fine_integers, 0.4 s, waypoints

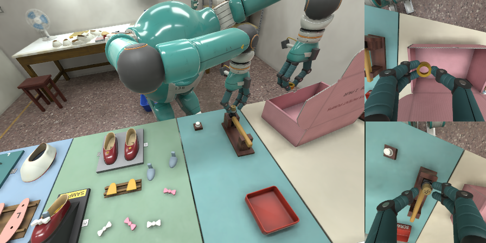R 409 20 111, 0 -1 -100, 0 100 -1, 26, tips 0 -22 145, 12 21 147, -12 21 147. L 488 209 166, 1 0 -100, 26 97 0, 20, tips 0 18 145, 12 -19 146, -12 -18 146. Base. Camera 727 -362 507, -65 33 -69, 54 84 -10
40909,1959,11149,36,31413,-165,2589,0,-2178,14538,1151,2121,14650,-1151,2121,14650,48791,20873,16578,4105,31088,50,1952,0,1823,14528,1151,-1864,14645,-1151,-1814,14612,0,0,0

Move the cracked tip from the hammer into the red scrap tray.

40930,1967,11154,-245,31485,-92,1611,0,-1678,14538,1151,1621,14650,-1152,1621,14650,48784,20885,16590,4120,31085,18,399,0,69,13825,1152,-313,14086,-1152,-421,14122,-63,8,-3
